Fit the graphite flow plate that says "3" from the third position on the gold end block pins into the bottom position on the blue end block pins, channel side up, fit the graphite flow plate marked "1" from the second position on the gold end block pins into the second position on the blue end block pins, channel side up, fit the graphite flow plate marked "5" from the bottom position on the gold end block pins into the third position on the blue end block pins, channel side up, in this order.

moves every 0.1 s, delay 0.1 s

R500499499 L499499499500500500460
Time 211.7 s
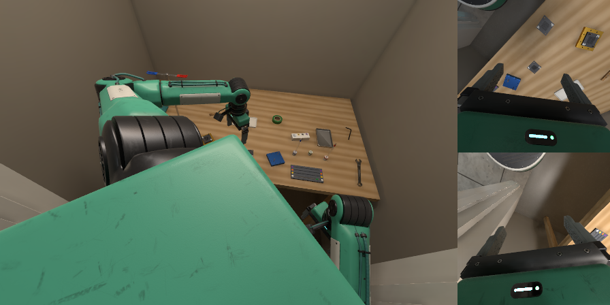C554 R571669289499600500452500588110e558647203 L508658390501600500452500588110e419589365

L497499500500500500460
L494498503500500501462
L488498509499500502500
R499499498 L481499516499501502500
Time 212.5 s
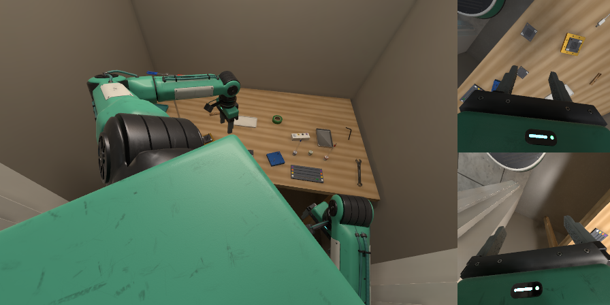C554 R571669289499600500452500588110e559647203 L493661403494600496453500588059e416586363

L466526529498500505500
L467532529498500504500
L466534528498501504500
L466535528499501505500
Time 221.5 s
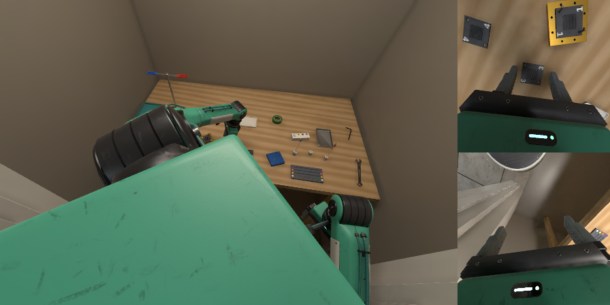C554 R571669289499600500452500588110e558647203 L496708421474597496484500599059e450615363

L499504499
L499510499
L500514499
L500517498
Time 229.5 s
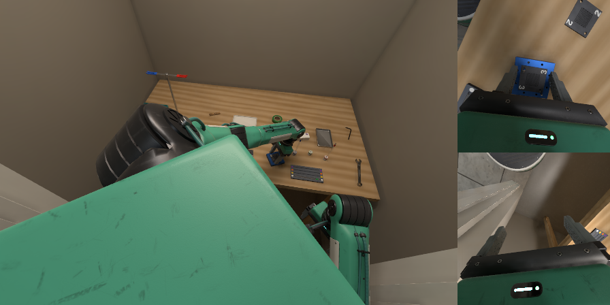C554 R571669289499600500452500588110e558647203 L560713396473596493475500597060e501625352

L498477499
L496472499
L488477502500499500500
L479486506500498500500
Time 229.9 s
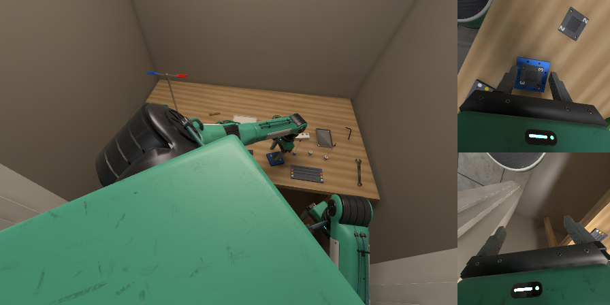C554 R571669289499600500452500588110e558647203 L557704396474596494475500597060e494625355

L467493510500498500500
L458497513500497500500
L452499514500497500500
L451499514500497500500e462493509
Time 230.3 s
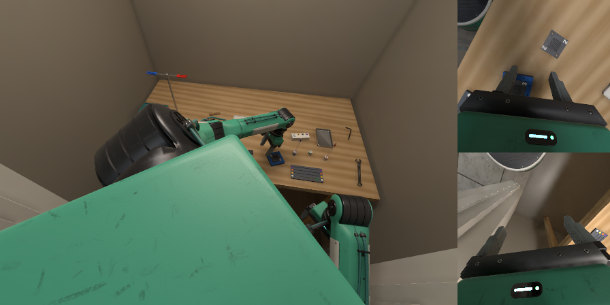C554 R571669289499600499452500588110e558647203 L541702402474596493471499596060e478624358

L451499515500497500500
L451499515500497500500
L451499515500497499500
L451498515500497499500
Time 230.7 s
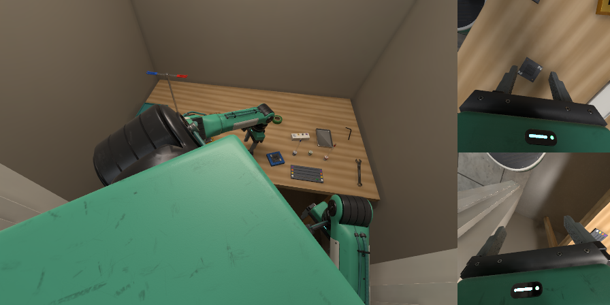C554 R571669289499600500452500588110e558647203 L520702409475597492467500594060e462621361

L451498515500497500500
L451499515500497500500
L451499515500496500500
L451498515500497500500
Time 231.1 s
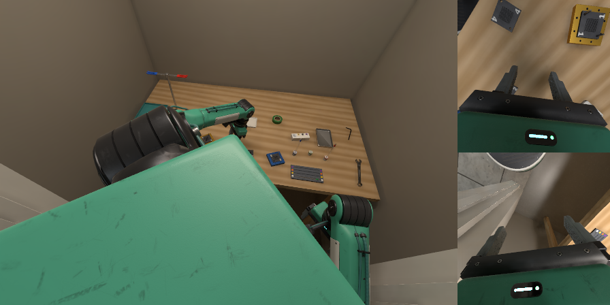C554 R571669289499600500452500588110e558647203 L500702416476597490462500593060e448616363

L451498515500497500500
L451499515500497500500
L452499515500497500500
L454499514500497500500
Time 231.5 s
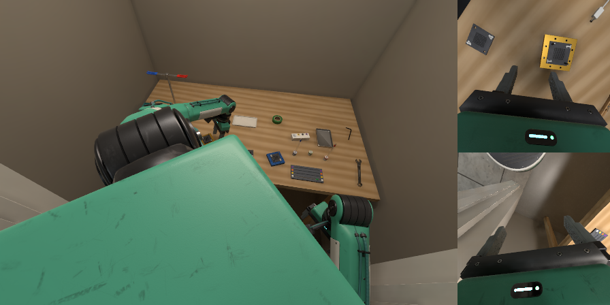C554 R571669289499600500452500588110e558647203 L479702423477597489458500591060e439610363

L462502511501497500500
L471505508
L483506504500499500500
L493506501
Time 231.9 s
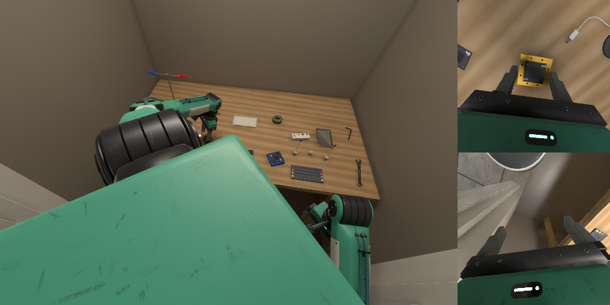C554 R571669289499600500452500588110e559647203 L466705428477597488456500590060e436609363

hold
hold
hold
L499499498
hold
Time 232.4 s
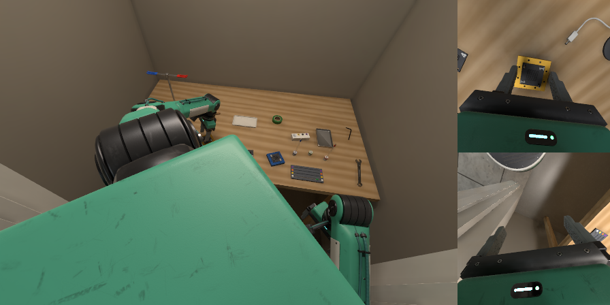C554 R571669289499600500452500588110e558647203 L466706428477597488456500590060e436609363

hold
hold
L500501499
L500505499501500500500
L500512499
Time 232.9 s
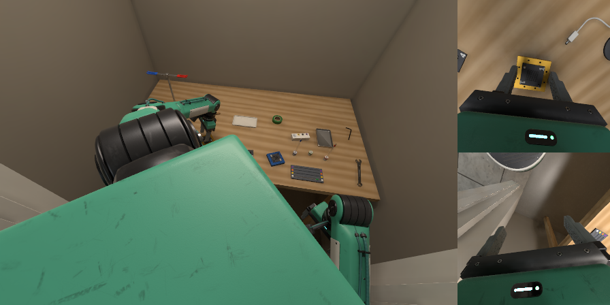C554 R571669289499600500452500588110e558647203 L466707428477597489456500590060e437610362

L499515499
L500513498
L500508499
hold
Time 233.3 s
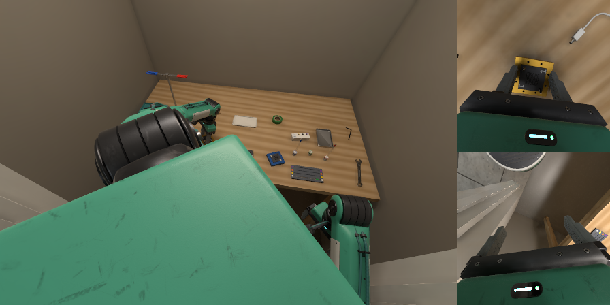C554 R571669289499600500452500588110e558647203 L466713428477597489456500590060e441613362

L499500498
hold
hold
hold
L500498499500500500478
